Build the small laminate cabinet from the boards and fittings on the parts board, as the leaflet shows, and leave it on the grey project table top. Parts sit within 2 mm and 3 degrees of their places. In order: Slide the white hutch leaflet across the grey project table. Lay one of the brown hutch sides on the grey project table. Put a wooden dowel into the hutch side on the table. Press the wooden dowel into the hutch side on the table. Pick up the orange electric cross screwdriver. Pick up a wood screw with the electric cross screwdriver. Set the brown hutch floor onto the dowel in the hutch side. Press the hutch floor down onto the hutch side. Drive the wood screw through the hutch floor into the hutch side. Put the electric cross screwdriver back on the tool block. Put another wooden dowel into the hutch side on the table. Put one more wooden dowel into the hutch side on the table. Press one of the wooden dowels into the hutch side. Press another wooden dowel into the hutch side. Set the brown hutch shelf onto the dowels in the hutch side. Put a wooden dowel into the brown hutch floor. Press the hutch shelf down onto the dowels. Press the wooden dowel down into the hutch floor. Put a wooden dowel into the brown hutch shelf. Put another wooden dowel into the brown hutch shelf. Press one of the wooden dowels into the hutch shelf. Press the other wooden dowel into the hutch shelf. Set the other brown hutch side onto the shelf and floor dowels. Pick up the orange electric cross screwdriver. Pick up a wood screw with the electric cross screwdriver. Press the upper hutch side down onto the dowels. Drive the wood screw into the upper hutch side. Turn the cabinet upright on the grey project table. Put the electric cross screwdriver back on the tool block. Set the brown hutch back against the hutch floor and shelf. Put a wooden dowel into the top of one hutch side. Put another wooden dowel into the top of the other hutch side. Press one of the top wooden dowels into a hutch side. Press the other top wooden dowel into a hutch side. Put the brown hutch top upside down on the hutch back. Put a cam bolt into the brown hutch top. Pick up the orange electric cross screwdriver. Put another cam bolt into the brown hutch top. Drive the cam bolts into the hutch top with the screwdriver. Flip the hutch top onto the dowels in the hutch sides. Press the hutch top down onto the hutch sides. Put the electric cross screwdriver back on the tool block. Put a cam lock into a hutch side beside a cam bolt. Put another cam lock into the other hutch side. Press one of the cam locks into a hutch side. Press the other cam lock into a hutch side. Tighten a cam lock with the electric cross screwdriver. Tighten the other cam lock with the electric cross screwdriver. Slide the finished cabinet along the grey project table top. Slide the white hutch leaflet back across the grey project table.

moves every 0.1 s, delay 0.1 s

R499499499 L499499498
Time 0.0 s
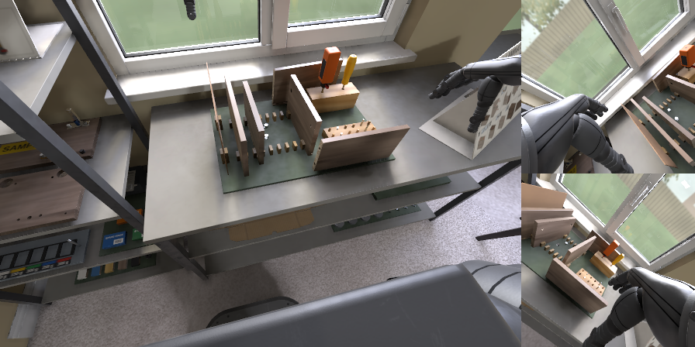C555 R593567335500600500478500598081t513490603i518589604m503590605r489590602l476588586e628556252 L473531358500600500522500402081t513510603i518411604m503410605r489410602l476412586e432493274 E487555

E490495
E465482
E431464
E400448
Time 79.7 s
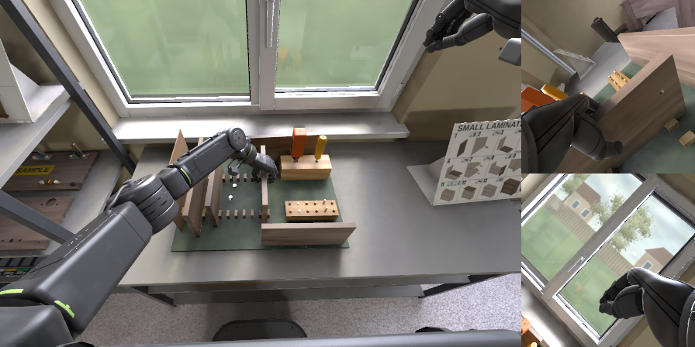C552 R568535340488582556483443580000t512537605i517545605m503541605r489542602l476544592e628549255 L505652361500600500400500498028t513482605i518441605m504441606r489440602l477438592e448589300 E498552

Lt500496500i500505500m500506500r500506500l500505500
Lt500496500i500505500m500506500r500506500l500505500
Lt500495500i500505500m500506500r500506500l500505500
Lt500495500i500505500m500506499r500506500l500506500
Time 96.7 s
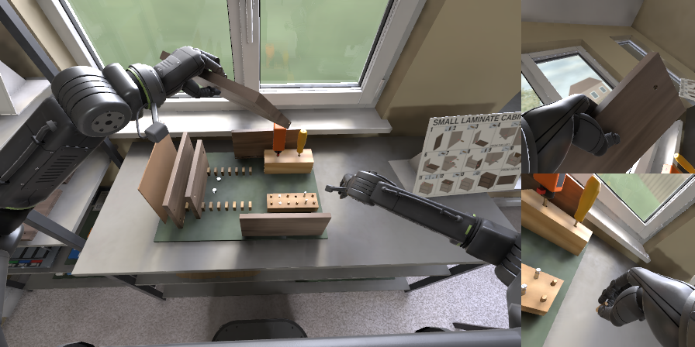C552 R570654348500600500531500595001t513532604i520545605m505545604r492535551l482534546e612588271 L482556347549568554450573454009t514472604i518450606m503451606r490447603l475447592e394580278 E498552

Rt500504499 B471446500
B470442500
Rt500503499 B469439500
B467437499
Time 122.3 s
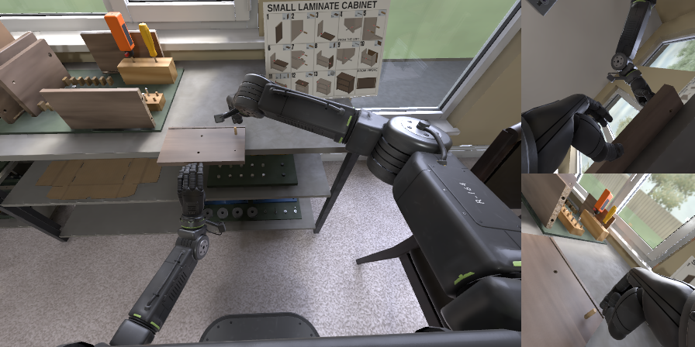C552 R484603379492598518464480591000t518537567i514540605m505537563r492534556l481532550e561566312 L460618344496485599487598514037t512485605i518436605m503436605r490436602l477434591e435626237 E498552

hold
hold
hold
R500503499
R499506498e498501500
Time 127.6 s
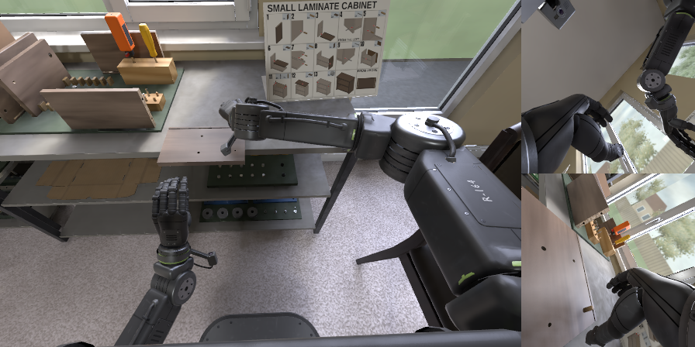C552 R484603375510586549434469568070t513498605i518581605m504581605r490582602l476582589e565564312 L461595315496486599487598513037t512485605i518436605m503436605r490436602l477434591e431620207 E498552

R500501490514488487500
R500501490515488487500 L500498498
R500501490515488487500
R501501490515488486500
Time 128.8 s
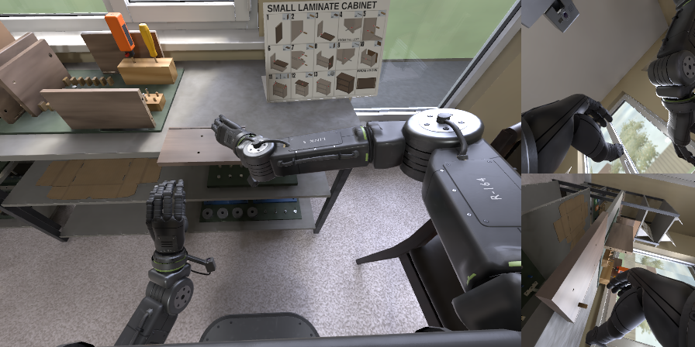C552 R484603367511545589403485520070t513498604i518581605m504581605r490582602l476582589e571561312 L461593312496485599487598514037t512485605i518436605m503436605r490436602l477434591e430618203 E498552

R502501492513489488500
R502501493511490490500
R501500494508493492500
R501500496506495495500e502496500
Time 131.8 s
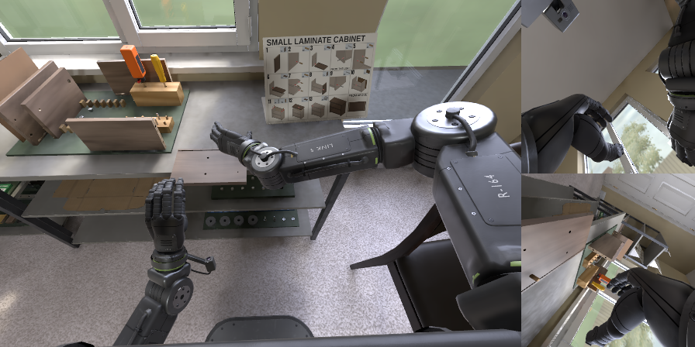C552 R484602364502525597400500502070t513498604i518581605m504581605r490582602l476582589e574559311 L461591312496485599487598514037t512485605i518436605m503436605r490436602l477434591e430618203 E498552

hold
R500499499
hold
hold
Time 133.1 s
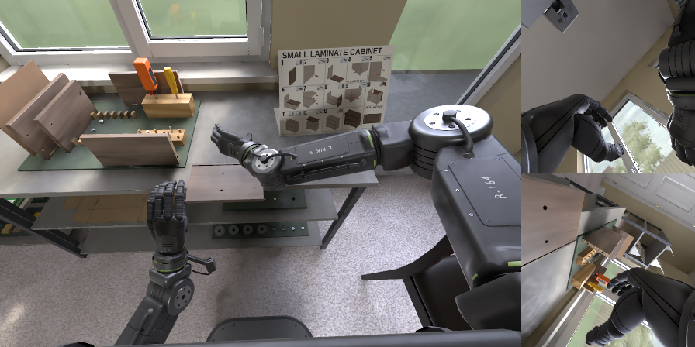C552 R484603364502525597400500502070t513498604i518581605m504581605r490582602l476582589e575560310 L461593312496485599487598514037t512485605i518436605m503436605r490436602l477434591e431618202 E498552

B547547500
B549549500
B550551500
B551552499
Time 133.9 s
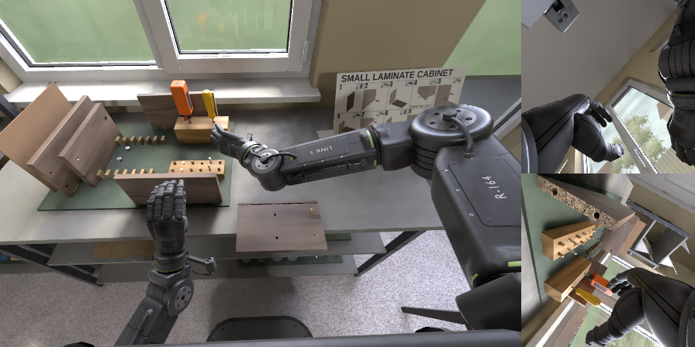C552 R484603364502525597400500502070t513498604i518581605m504581605r490582602l476582589e576560309 L461593312496485599487598514037t512485605i518436605m503436605r490436602l477434591e432618201 E498552

B539540500
B535535500
B529529500
B523524500
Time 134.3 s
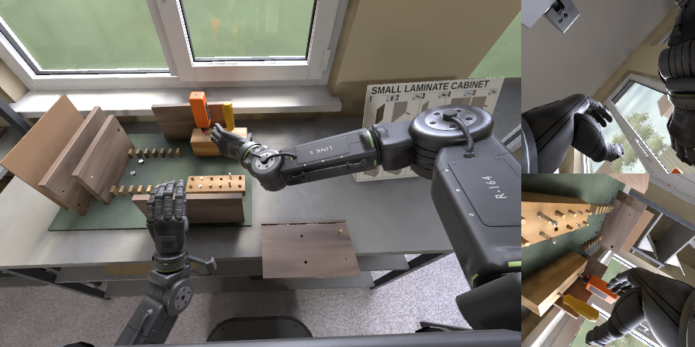C552 R484603364502525597400500502070t513498604i518581605m504581605r490582602l476582589e576560309 L461593312496485599487598514037t512485605i518436605m503436605r490436602l477434591e432618201 E498552

B517517500
B510510500
hold
hold
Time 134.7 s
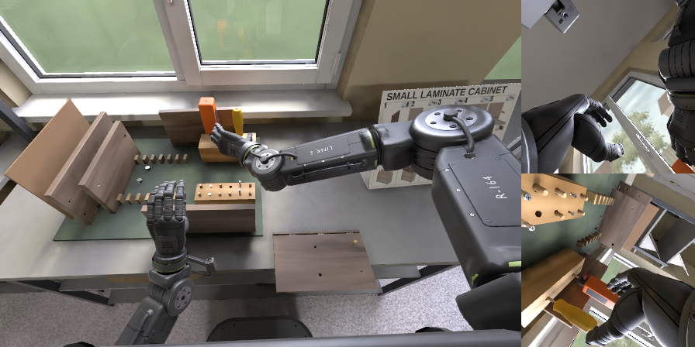C553 R484603363502526597400500502070t513498604i518581605m504581605r490582602l476582589e575560310 L462593311496485599487598514037t512485605i518436605m503436605r490436602l477434591e430618202 E498552

hold
hold
hold
R486504506
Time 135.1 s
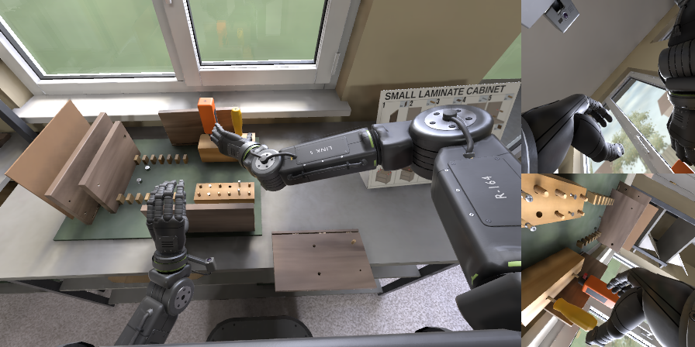C552 R484603364502525597400500502070t513498604i518581605m504581605r490582602l476582589e573560311 L461593312496485599487598514037t512485605i518436605m503436605r490436602l477434591e429618204 E498552

R473507511
R462510515
R459511516e457512504
R462510514e457509503
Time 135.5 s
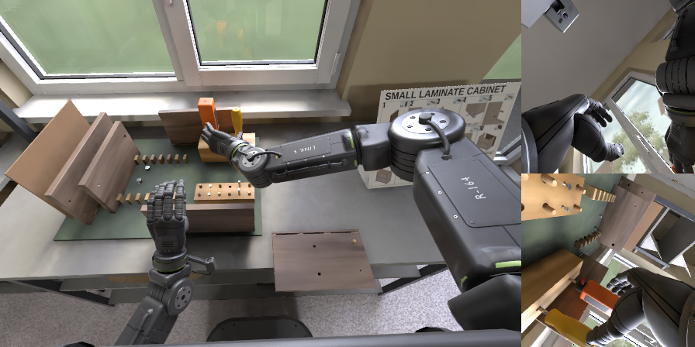C552 R475606368502525597400500502070t513498604i518581605m504581605r490582602l476582589e567562313 L461593312496485599487598514037t512485605i518436605m503436605r490436602l477434591e430618203 E498552

R467508512
R475506509
R482504506
R490503503
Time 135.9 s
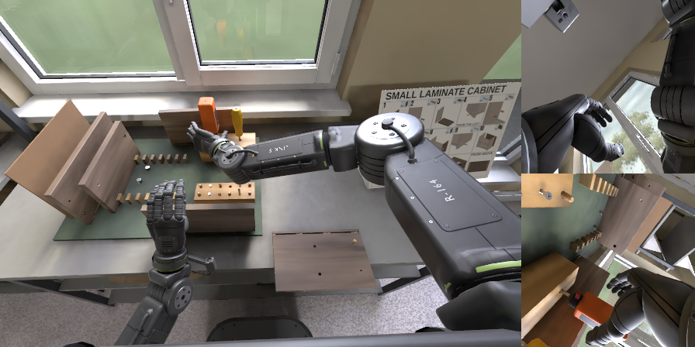C552 R465609372502525597400500502070t513498604i518581605m504581605r490582602l476582589e554565313 L461593312496485599487598514037t512485605i518436605m503436605r490436602l477434591e430618203 E498552

R495501501
hold
hold
hold
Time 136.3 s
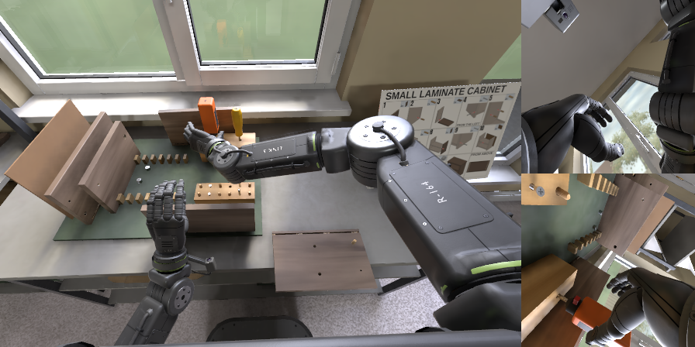C552 R463609373502525597400500502070t513498604i518581605m504581605r490582602l476582589e551566313 L461593312496485599487598514037t512485605i518436605m503436605r490436602l477434591e430618203 E498552

R500499512500502500500
R500498524500504499500
R500498533500506499500
R499498534500506500500
R500498531500505500500
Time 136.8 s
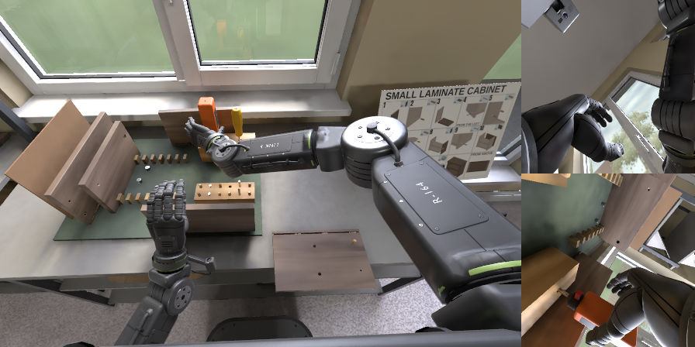C552 R462609379506526597400501506070t513498604i518581605m504581605r490582602l476582589e548566313 L461593312496485599487598514037t512485605i518436605m503436605r490436602l477434591e430618203 E498552

R501498526
R502499521
R503499518
R502499512e494507497
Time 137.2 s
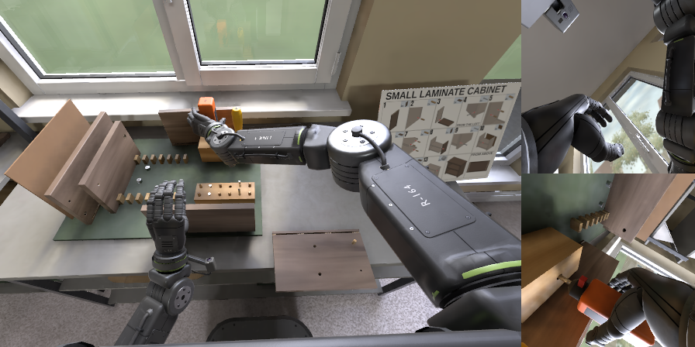C552 R463609389510526596401501510070t513498604i518581605m504581605r490582602l476582589e542567312 L461593312496485599487598514037t512485605i518436605m503436605r490436602l477434591e430618203 E498552

hold
hold
hold
hold
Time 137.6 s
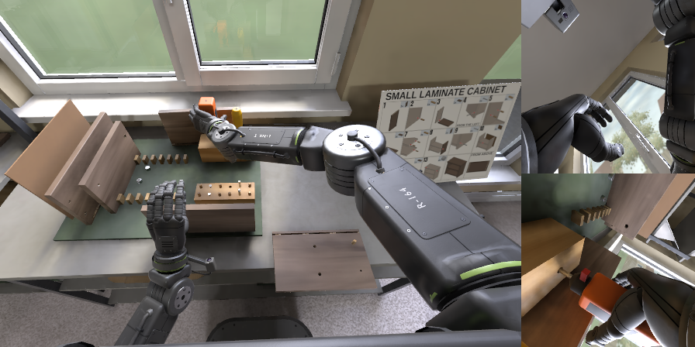C552 R463609392510526596401501510070t513498604i518581605m504581605r490582602l476582589e541569311 L461593312496485599487598514037t512485605i518436605m503436605r490436602l477434591e430618203 E498552

Rt500503500i500497500m500497500r500498500
Rt500505500i500495500m500495500r500496500l500498501
Rt500505500i500495500m500495500
Rt500505500i500495500m500495500r500496500l500497501
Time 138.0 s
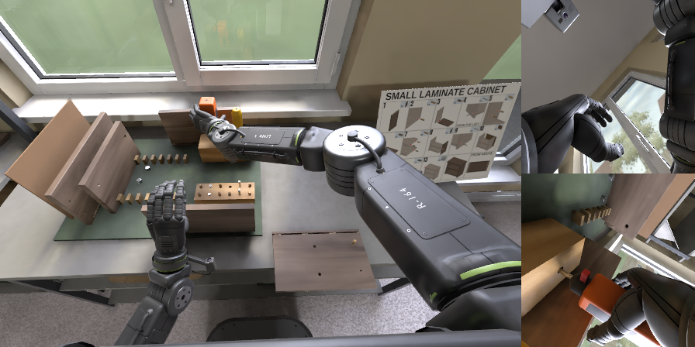C552 R463609392510526596401501510063t513502605i517577605m504577605r490579602l476581590e541569311 L461593312496485599487598514037t512485605i518436605m503436605r490436602l477434591e430618203 E498552

Rt500505500i500495500m500495500r500496500l500496502
Rt500505500i500495500m500495500r500496500
Rt500504500i500495500m500495500r500496500l500493501
Rt500504500i500495500m500495500r500496500l501493501
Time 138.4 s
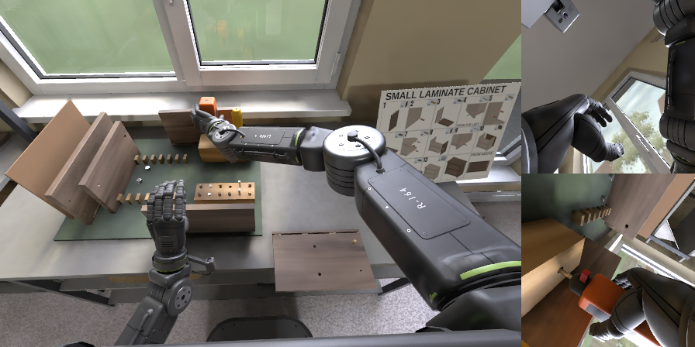C552 R463609392510526596401501510051t513507605i517571605m504571605r490574602l476576591e541569311 L461593312496485599487598514037t512485605i518436605m503436605r490436602l477434591e430618203 E498552

Rt500504500i500495500m500495500r500495500
Rt500504500i500495500m500495500r500495500l500496500
Rt500504500i500495500m500495500r500495500l500496500
Rt500504500i500495500m500495500r500495500l500496500
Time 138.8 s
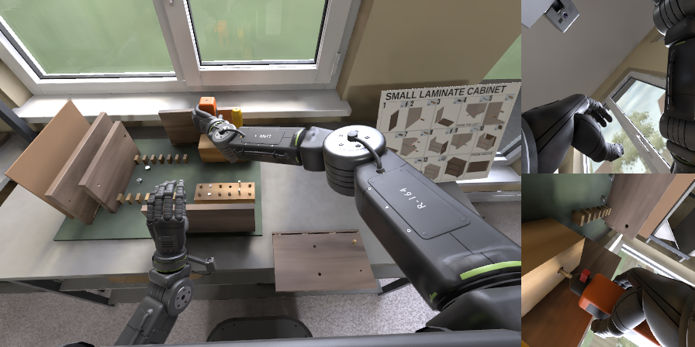C552 R463609392510526596401501510040t513512605i517565605m504565605r490568602l477568592e541569311 L461593312496485599487598514037t512485605i518436605m503436605r490436602l477434591e430618203 E498552

Rt500504500i500495500m500495500r500495500l500496500
Rt500499500i501500500m500495500r500495500l500496500
Ri500501500m500495500r500494500l500496500
Rm500495500r500494500l500496500
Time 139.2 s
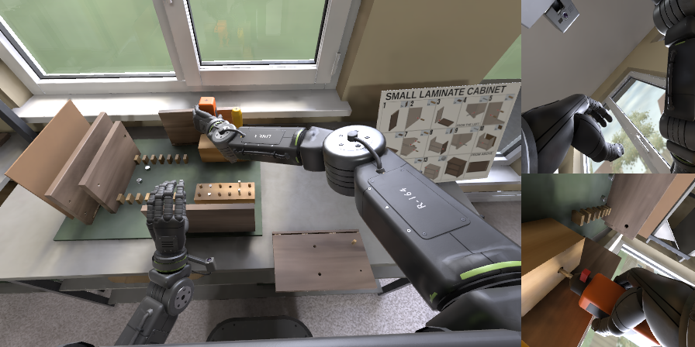C552 R463609392510526596401501510036t513512605i518562606m504558605r490562602l477563592e541569311 L461593312496485599487598514037t512485605i518436605m503436605r490436602l477434591e430618203 E498552

Rm500495500r500494500l500496500
Rt500502500i500499500m500499500r500495500l500501500
Rt500511499i500495499m500499499l500500499
Rt501519496i500491498m500498498
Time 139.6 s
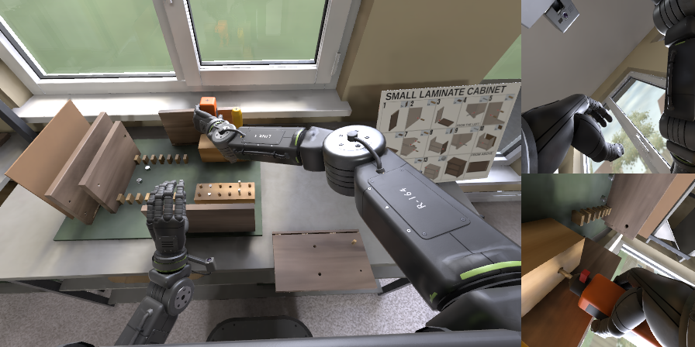C552 R463609392510526596401501510035t513511605i517562605m504555606r490555603l477561592e541569311 L461593312496485599487598514037t512485605i518436605m503436605r490436602l477434591e430618203 E498552

Rt502522495i500490498m500495498
Ri500490498l500497500
Rt502519496i500488498m500495499r500495498
Rl500496500
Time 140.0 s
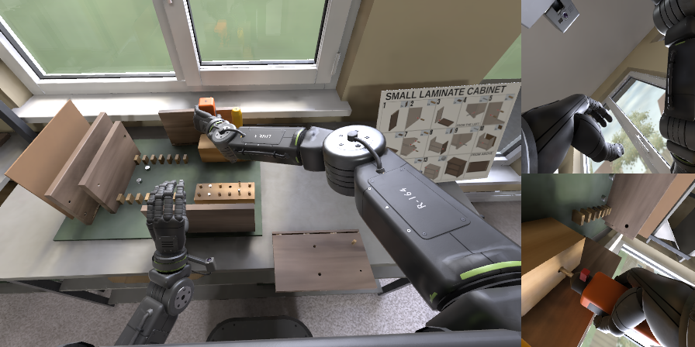C552 R463609392510525596401501510025t513517604i518559605m504552604r490554603l477561591e541569311 L461593312496485599487598514037t512485605i518436605m503436605r490436602l477434591e430618203 E498552

hold
Rt502520495r500499500l501496500
Rl501497500
R501495498t504533488i499482494m500494498r500497499
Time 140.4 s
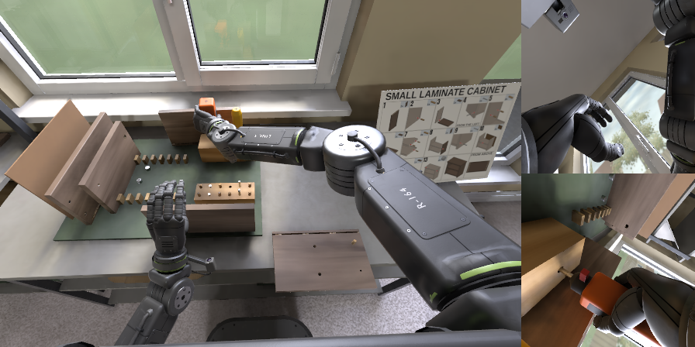C552 R463609392510526596401501510025t513517604i518558605m504550604r490552602l477560591e541569311 L461593312496485599487598514037t512485605i518436605m503436605r490436602l477434591e430618203 E498552

R501487498t507547474i499473489m500490496r500494498l500496500e504498502
R501479499t507549471i499472488m500489495l500495500e506494503
R500473499t507550469i500471487m501488495
R500469498i500472488l500495500
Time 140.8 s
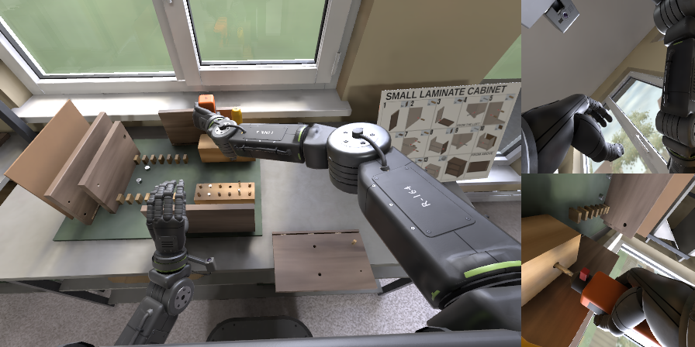C552 R463605392510525596401502510021t513519604i516556604m503548603r489550601l477559591e542568311 L461593312496485599487598514037t512485605i518436605m503436605r490436602l477434591e430618203 E498552

R499464498
R500462499
R500460499
R500466498
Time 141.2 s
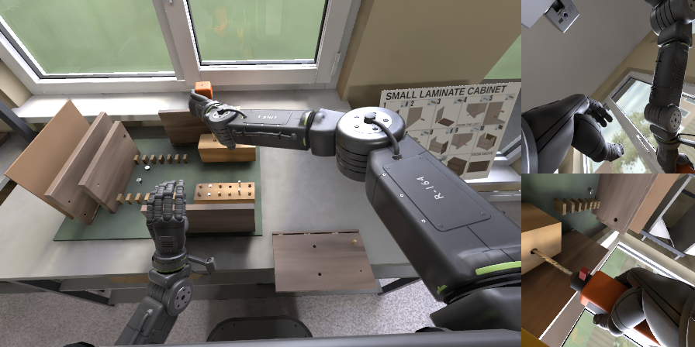C552 R463595392510525596401502510021t514519604i518556604m505548603r489550601l477559592e544562313 L461593312496485599487598514037t512485605i518436605m503436605r490436602l477434591e430618203 E498552

R501477498
Rl500495499
hold
hold
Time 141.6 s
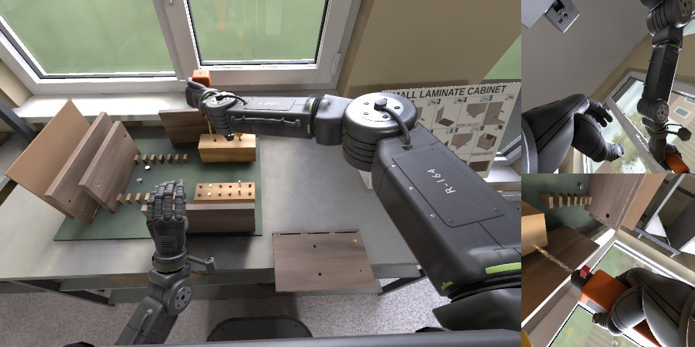C552 R463588392510525596401501510020t516519604i518556604m505548603r490549601l477557591e546556314 L461593312496485599487598514037t512485605i518436605m503436605r490436602l477434591e430618203 E498552

R501499499
Rt498535486i499489499m499489493r501489496l498493501
Rt492512500i499483496m500483488r502482489l502483495
Rl503484495
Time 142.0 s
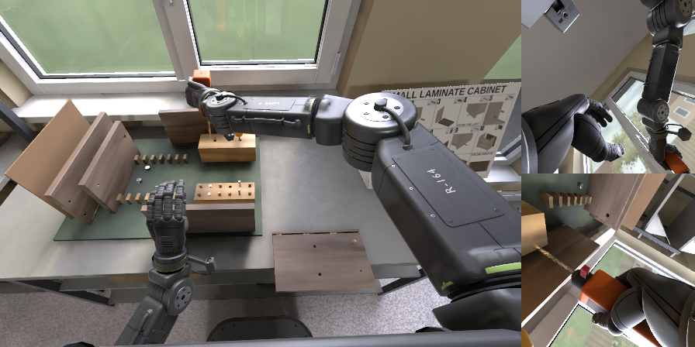C552 R463588392510525596401501510022t516518604i518558605m503547602r490546600l476555592e546556314 L461593312496485599487598514037t512485605i518436605m503436605r490436602l477434591e430618203 E498552

Rt492517499i500484496m501487492r502489493l504489496
Rt494520498
R501498499499500500500t496522498i499485497
Rt497523498l502492497
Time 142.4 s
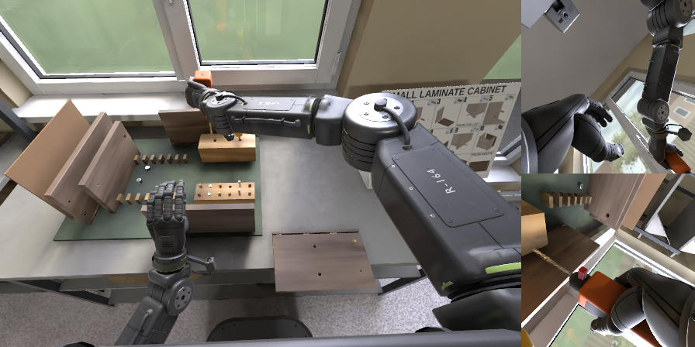C552 R463588392510525596401501510025t513512605i518555605m504543600r490541596l477549590e546556314 L461593312496485599487598514037t512485605i518436605m503436605r490436602l477434591e430618203 E498552

hold
hold
hold
R500501485500493499500
R500503472499486498500
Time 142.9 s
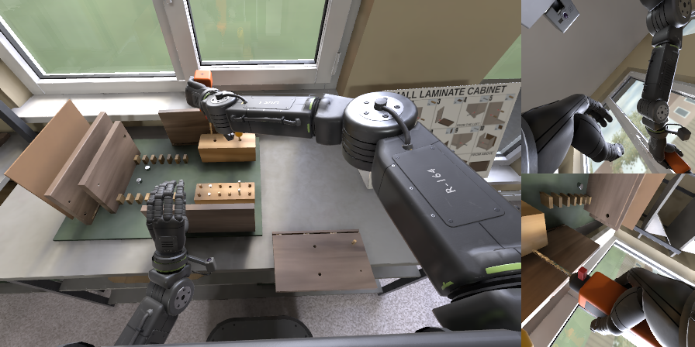C552 R463588392510526596401501510025t513511605i517555606m504543600r489541596l477548590e546556314 L461593312496485599487598514037t512485605i518436605m503436605r490436602l477434591e430618203 E498552

R500504462499481498500e531495502
R500504460499479498500e530494501
R499505460499478497500
R499505460498478497500
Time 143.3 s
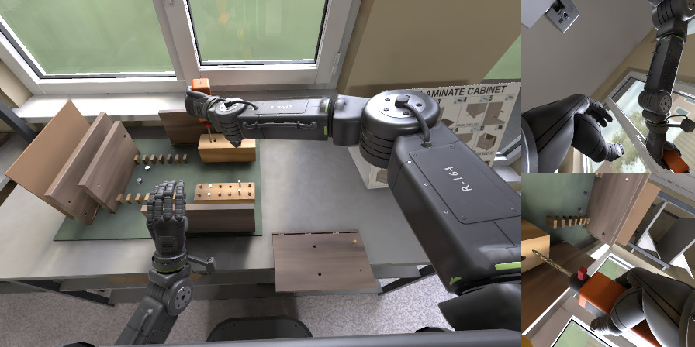C552 R462589382493526596400503492025t513511605i517555606m504543600r489541596l477548590e554555314 L461593312496485599487598514037t512485605i518436605m503436605r490436602l477434591e430618203 E498552

R499506460498478497500
R499505460498478497500
R499505459498477497500
R499505459498477497500
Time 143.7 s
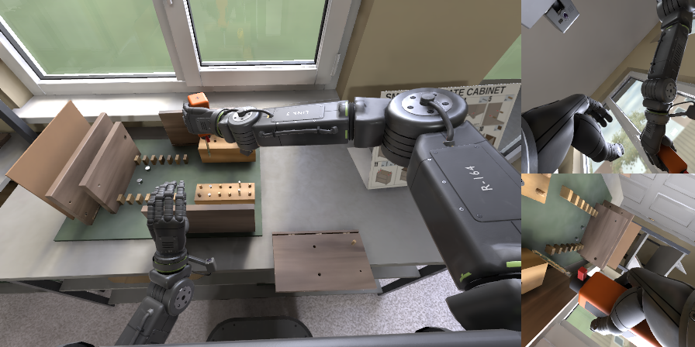C552 R461592369471528591405506468025t513511605i517555606m504543600r489541596l477548590e562554314 L461594312496485599487598514037t512485605i518436605m503436605r490436602l477434591e430618203 E498552

R499505460498478497500
R499505463498479497500
R498506469499483498500
R499507477499487499500
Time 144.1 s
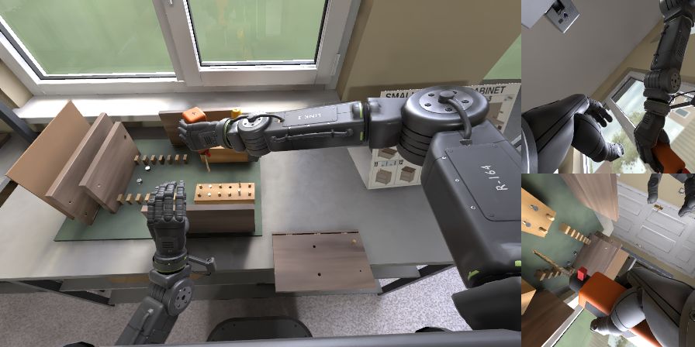C552 R459594356450531581417508446025t513511605i517555606m504543600r489541596l477548590e567553313 L461594312496485599487598514037t512485605i518436605m503436605r490436602l477434591e429618203 E498552

R499508485499492499500
R500507492
R500505497
R500503498
